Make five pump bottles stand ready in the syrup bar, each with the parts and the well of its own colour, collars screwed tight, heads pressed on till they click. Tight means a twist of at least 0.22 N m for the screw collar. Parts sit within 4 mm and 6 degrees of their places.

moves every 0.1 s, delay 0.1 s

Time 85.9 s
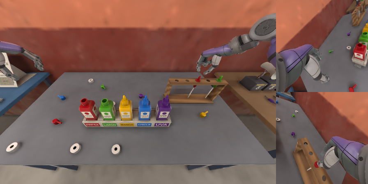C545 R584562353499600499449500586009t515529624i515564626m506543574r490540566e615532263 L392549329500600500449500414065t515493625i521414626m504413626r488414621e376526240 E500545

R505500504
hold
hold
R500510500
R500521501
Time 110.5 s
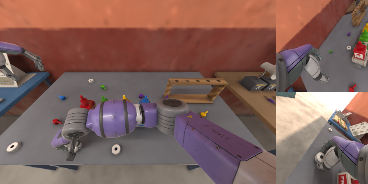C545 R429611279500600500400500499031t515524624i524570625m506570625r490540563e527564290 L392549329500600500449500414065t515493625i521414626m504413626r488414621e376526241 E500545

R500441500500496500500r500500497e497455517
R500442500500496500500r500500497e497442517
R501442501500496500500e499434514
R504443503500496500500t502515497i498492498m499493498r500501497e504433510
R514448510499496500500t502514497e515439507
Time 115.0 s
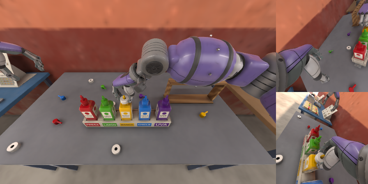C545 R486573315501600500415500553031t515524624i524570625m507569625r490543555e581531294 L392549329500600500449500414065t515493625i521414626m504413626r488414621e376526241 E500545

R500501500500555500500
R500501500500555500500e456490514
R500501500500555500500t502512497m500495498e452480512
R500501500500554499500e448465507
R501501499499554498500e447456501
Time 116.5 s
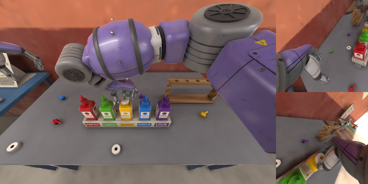C545 R487574315500600500581500558037t514520624i524572625m507572624r490543555e540509298 L392549329500600500449500414065t515493625i521414626m504413626r488414621e376527241 E500545

R500499500500446500500t500498500i500503500m500502500r500499502
R500499500499448500500m500502500r500499505
R500500500499448500500t501500500m500502501r500499506
R500500500500448501500r500499505
R500500500500447501500r500499505
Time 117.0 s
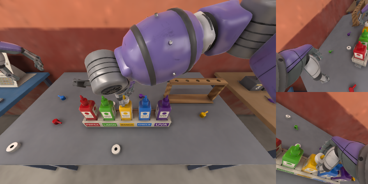C545 R486573315501600500508500600043t514517624i524575625m507575625r490542560e557505297 L392549329500600500449500414065t515493625i521414626m504413626r488414621e376527241 E500545

R500500500500447501500r500498504e548508490
R500500500499447501500r500499503
R500500500499452501500
R500500501499456501500
R500499502500459501500
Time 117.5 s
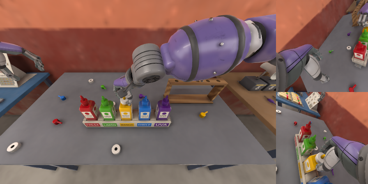C545 R486574314501600500425501566043t515517624i524575625m507576625r490540566e578509293 L392549329500600500449500414065t515493625i521414626m504413626r488414621e376527241 E500545

R500499502500461501500e505512500 Le499500500
R500500501499461501500
R500500501499459500500e493526508
R500501501500455500500
R499501500500451500500e474526513
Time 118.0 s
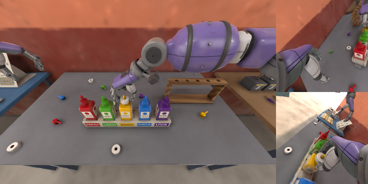C545 R487573315501600500400501500043t515517624i524575625m507576625r490540566e580517294 L392549329500600500449500414065t515493625i521414626m504413626r488414621e376526241 E500545

R499501500500448500500
R499500500500446500500e455512513
R500500500500446500500
R500500500500446499500
R500501500500448499500e447499504
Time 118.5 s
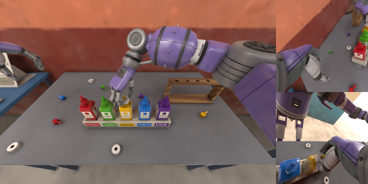C545 R487574315499600500447499415043t515517624i524575625m507576625r490540566e556528301 L392549329500600500449500414065t515493625i521414626m504413626r488414621e376526241 E500545

R499500500501450499500t500504500i500497500m500496500
R500500500501460499500t500505500i500496500m500495500e461490499
R500500500501474498500i500496500m500495500e476486497
R501500501501498498500t500499500i500496500m500496500
R500500501501520499500t500504499i500499500m500498499
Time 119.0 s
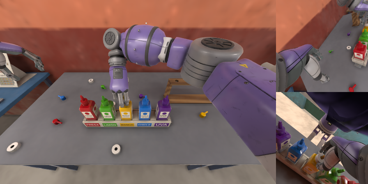C545 R486574315499600499512499401035t515521624i524571625m507571625r490540566e541524301 L392549329500600500449500414065t515493625i521414626m504413626r488414621e376526241 E500545

R501500501501538500500t501514497i499495499m499494498r500500498
R501500500501548500500t502524494i499491498m499490496r500500497
R501500500500552500500t503526493i499488497m499487495
R500500500500554500500t503526493i499486497m500485495r500500497e552495493
R500500500500554501500t503524493r500500497
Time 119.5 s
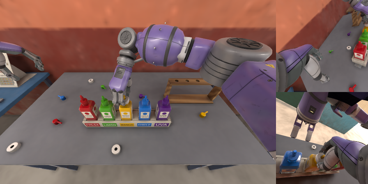C545 R486574315500600500449501414030t515525624i524569625m506570625r490540563e558525301 L392549329500600500449500414065t515493625i521414626m504413626r488414621e376526240 E500545

R500500500500554501500t502522494i498488497m500486496e548485486
R501500501500553501500t502519495i498491498m499489497r500500497
R500500501500552501500t502516496i498493498m499491497e528467485
R500500500500545501500t502512498i499494499m500493498r500501497
R500500500500538501500t502510498i499495499m500494498
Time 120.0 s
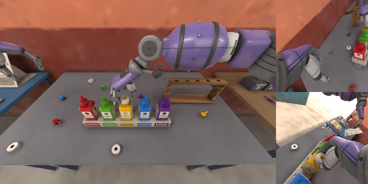C545 R486574315501600500400501500030t515524624i524569625m506570625r490541559e579512293 L392550329500600500449500414065t515493625i521414626m504413626r488414621e376526241 E500545

R500500500500536500500t501509498i499496499
R500501499500534500500t501509498r500501499e493475494
R500501499500534500500e496496500
R501500500500536500500t501511498i499495499r499501499e496513506
R501500501500544500500t502513497i499494499m500492498
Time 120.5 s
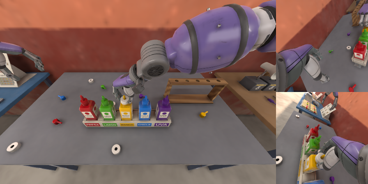C545 R486574315500600500415500553031t515523624i523569625m506570625r490542556e578502291 L392549329500600500449500414065t515493625i521414626m504413626r488414621e376526241 E500545

R500501501500550500500t502515497i499493499
R499501500501553500500i499493498r500501500
R499501500501554500500t501514497e450492509
R500500501500555499500
R500500501500554499500t501512497i500495499m500493498
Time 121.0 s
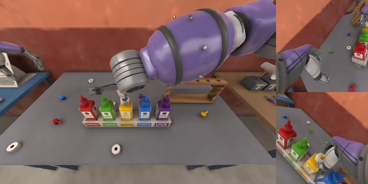C545 R486574315499600500486500599031t515523624i523569625m506569625r489543556e563503296 L392549329500600500449500414065t515493625i521414626m504413626r488414621e376526241 E500545

R500501500500554499500e451504503
R500501499500554499500
R499500500500553499500e465526505
R500500500499550500500t501510498i499497499m500495498e474538507 Le500499500
R500501499499542500500t501503500i500499500m500498500
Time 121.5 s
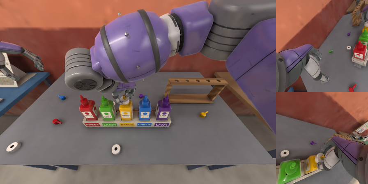C545 R486574315500600501573500569031t514523624i524569625m507569626r489543556e540507298 L392549329500600500449500414065t515493625i521414626m504413626r488414621e376526241 E500545

R500501499499530499500t500499500i500501500m500501500e484507499
R500500499500515499500t501499500
R500500500500505500500t501498500i500502500m500502500
Rt501498500i500503500m500502500
Rt500496500i500504500m500504500
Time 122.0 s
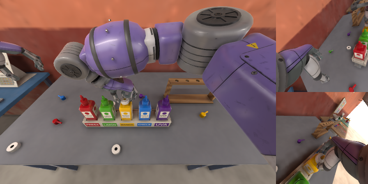C545 R487574315501600500596499529035t514521624i524570625m507571626r489543556e534514299 L392549329500600500449500414065t515493625i521414626m504413626r488414621e376526241 E500545

Rt500497500i500504500
R500500499500492500500t501499500m500503500r500498504
R500500500500482500500t501500500i500502500r500499505
R500500500500468500500r500499505
R500500500500456500500r500499505e523478498
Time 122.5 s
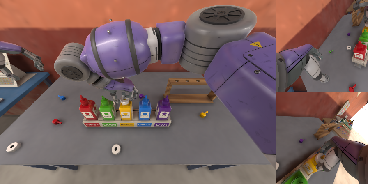C545 R486574315500600500591500540042t515518624i524575625m507576626r489542559e535513299 L392549329500600500449500414065t515493625i521414626m504413626r488414621e376526241 E500545

R500500500500449500500r500499504e530472496
R501499500500447500500r501499504
R501500499499447500500
R500500500499447501500r500499501
R500500500500448501500
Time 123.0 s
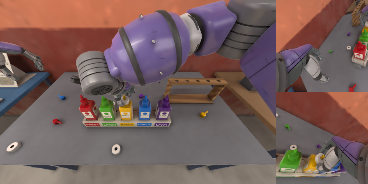C545 R486574315501600500526500596043t515518624i524576625m507576626r490541566e552505298 L392549329500600500449500414065t515493625i521414626m504413626r488414621e376526241 E500545

R500500500500447501500
R501500500500448500500e546507490
R501500501500448500500
R500500501499451501500
R500500501499456501500
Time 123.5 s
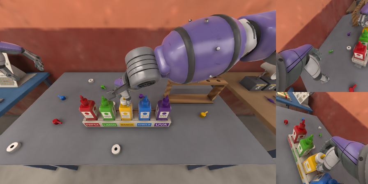C545 R487574315502600501430500572043t515518624i524576625m507576626r490540566e578509293 L392549329500600500449500414065t515493625i521414626m504413626r488414621e376526241 E500545

R500500501499459501500
R500500501499460501500e505512501 Le499500500
R500500502499461501500
R500500502500459500500
R500500501500455500500e484529511
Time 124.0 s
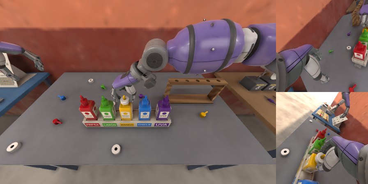C545 R487574315500600500401500513043t515518624i524576625m507576626r490540566e581514293 L392549329500600500449500414065t515493625i521414626m504413626r488414621e376526241 E500545

R499500500500450500500
R499500500500447500500e462519514
R499501500500447500500
R500501500500447500500e450506511
R500501500500447499500
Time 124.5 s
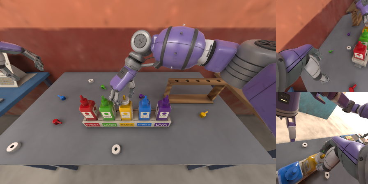C545 R486574315499600501427500432043t515518624i524576625m507576626r490540566e566526299 L392549329500600500449500414065t515493625i521414626m504413626r488414621e376526241 E500545

R500500500501446499500
R500500500501451498500t500504500i500496500m500494499e452496500
R500500500501459498500t500505500i500495500
R500500500501477498500m500494499e477488498
R501501500501500499500t500504500i500496500m500497500
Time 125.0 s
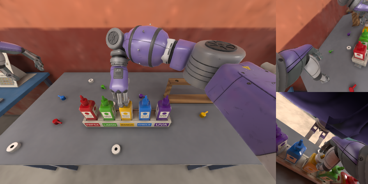C545 R486574315499600499505499400036t515521624i524572625m507572625r490540566e543526301 L392549329500600500449500414065t515493625i521414626m504413626r488414621e376526241 E500545

R501500501501522499500t500501500i499499500m500499500e518493501
R501500501500539499500t501511498i499495499m499495499r500500498
R501500501500550500500t503521495i498491498m499490497r500500497
R501500501500554500500t504525493i499488497m499488496
R501500500500553500500t503522494r500500497
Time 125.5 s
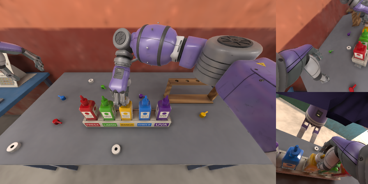C545 R486574315500600500464500407031t514524624i524570625m506570625r490540564e553525301 L392549329500600500449500414065t515493625i521414626m504413626r488414621e376526240 E500545

R500500500500553500500t503521494i499487497m500488496r500500497e549490489
R500500500500554501500t503519495i498489497m500489496
R500500500500553501500t502517496i498491498m500491497r500501497e537474485
R500500500500551501500t502515496m500492497
R500500500500544501500t502514497i499492499m500493498r500501497
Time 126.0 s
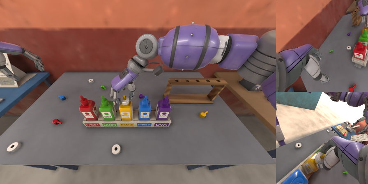C545 R486575315501600500401501485030t515524624i524570625m506569625r490541559e578515294 L392549329500600500449500414065t515493625i521414626m504413626r488414621e376526241 E500545

R500500500500538501500t502513497i499493499r500501498
R500500500500535501500m500494498r500501498
R500500499500534500500t501512497i499494498r500501499e493475494
R500500499500534500500t501511498m500495499r500501499e494498501
R500501500500535500500i500494499e496515507
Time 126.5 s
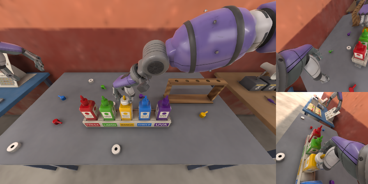C545 R487574315500600500410500544031t515523624i524570625m507569625r490542556e578501291 L392549329500600500449500414065t515493625i521414626m504413626r488414621e376526241 E500545

R500500501500543500500t502513497m499494498
R499500501500550500500t503514497i499493499m499493498
R499500500501553500500
R499500500501553500500t502513497i499494498m500494498e452493509
R499501501500555499500t502512498i499495499
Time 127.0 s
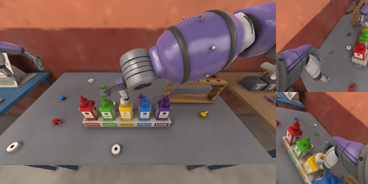C545 R487574315500600500466500594031t514523624i524569625m506569625r490543556e568504295 L392549329500600500449500414065t515493625i521414626m504413626r488414621e376526241 E500545

R500501501500555499500t502511498m500495498e447499505
R500501500500553499500t502512498
R500500500500553499500
R499500500500554499500e465526505
R499501499499552499500t502508498i500496499m500496499e471536507
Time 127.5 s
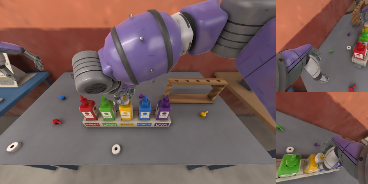C545 R487574315499600500558500582031t514523624i524569625m506569625r490543556e544505298 L392549329500600500449500414065t515493625i521414626m504413626r488414621e376526241 E500545

R500501499499542499500t501502500i500499500m500499500
R500501499499531499500t500499500i500501500m500501500e484509499
R500501499499516500500t500499500i500502500m500501500
Rt501498500i500502500m500502500
R500501499500501500500t501498500i500503500m500502500
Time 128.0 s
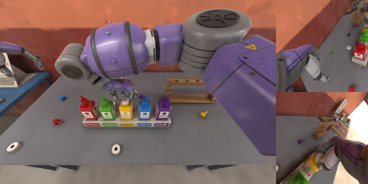C545 R486575315500600500595500530035t513521624i524571626m506571625r490543556e534515299 L392550329500600500449500414065t515493625i521414626m504413626r488414621e376526241 E500545

Rt501496500i500505500m500505500r500499502
Rt501497500r500499505
Rr500497506
R500500500499492500500t501500500r500498506
R500500500499481500500r500499505
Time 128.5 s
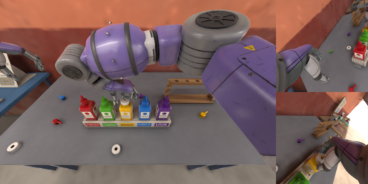C545 R486575315500600500596500529043t515517624i524576626m506576625r490541560e534515299 L392550329500600500449500414065t515493625i521414626m504413626r488414621e376526241 E500545

R500499500500467500500
R500499500500456500500r500500502e522475497
R501500500500449500500
R501500500500448500500
R500500500500447501500
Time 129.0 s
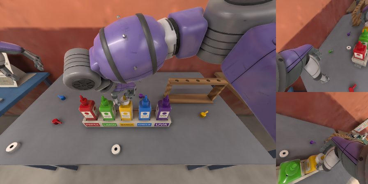C545 R486574315501600500561500579043t515518624i524576626m506576625r490540566e543506298 L392549329500600500449500414065t515493625i521414626m504413626r488414621e376526241 E500545

R500500500500448501500
R501500500500447500500e551503495
R501500500500447500500
R500500500499447501500e549505489
R501501500499447501500
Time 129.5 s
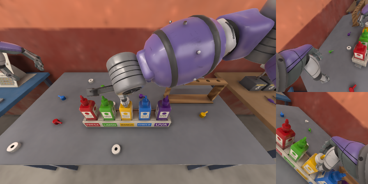C545 R486575315501600500462500592043t515518624i524576626m506576625r490540566e571508295 L392549329500600500449500414065t515493625i521414626m504413626r488414621e376527241 E500545

R500499501500451501500
R500499502500456501500
R500500502499460501500
R500500502499462501500e505511500
R500500501499461501500
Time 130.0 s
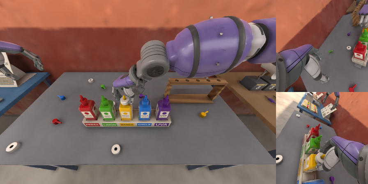C545 R487574314501600501409501541043t515518624i524576626m506576625r490540566e581510292 L392549329500600500449500414065t515493625i521414626m504413626r488414621e376526241 E500545

R500500501500460500500
R500502500500455500500e484528511
R499500501500450500500
R499500500500448500500
R500499500500446500500e456514513
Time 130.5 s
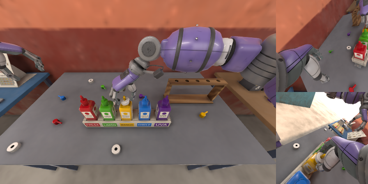C545 R486575315500600500406500467043t515518624i524576626m506576625r490540566e575523296 L392549329500600500449500414065t515493625i521414626m504413626r488414621e376526240 E500545

R500500500500447499500
R500500500500447499500
R499501500500446499500e445499504
R500500500501450499500t500504500i500495500m500496500
R500500500501460499500t500505500i500494500m500495500
